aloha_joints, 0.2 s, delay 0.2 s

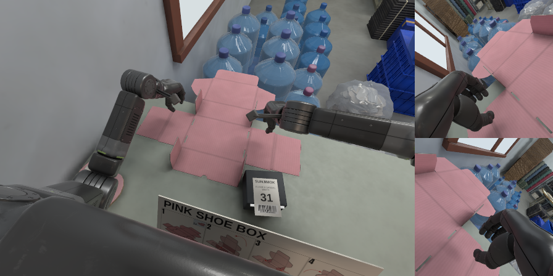R joints 79 28 -105 98 33 -57 79, 522 -56 121, 8 0 -100, 97 23 8, 30, tips 15 24 124, 21 70 125, 4 70 125, -12 70 122, -27 72 109. L joints 18 21 -1 100 27 -75 -7, 520 286 118, 8 0 -100, -97 21 -8, 30, tips 15 -24 124, 21 -70 125, 4 -70 125, -13 -70 122, -28 -72 109. Torso joints 367. Base. Head 17 56. Camera 62 22 666, 53 16 -83, 29 -96 0
[0.323, 0.369, -0.025, 1.745, 0.470, -1.314, -0.118, 0.32, 0.015, -0.024, 0.124, 0.021, -0.070, 0.125, 0.004, -0.070, 0.125, -0.013, -0.070, 0.122, -0.028, -0.072, 0.109, 1.382, 0.496, -1.828, 1.703, 0.583, -0.997, 1.375, 0.32, 0.015, 0.024, 0.124, 0.021, 0.070, 0.125, 0.004, 0.070, 0.125, -0.012, 0.070, 0.122, -0.027, 0.072, 0.109, 0.367, 0.000, 0.000, 0.000, 0.299, 0.980]

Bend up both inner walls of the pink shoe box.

[0.196, 0.449, 0.111, 1.769, 0.485, -1.318, -0.072, 0.32, 0.015, -0.025, 0.124, 0.021, -0.070, 0.125, 0.004, -0.070, 0.125, -0.013, -0.070, 0.122, -0.027, -0.072, 0.109, 1.336, 0.685, -1.848, 1.857, 0.536, -1.076, 1.485, 0.32, 0.015, 0.024, 0.124, 0.021, 0.069, 0.125, 0.004, 0.070, 0.125, -0.012, 0.070, 0.122, -0.027, 0.072, 0.109, 0.367, 0.000, 0.000, 0.000, 0.299, 0.979]
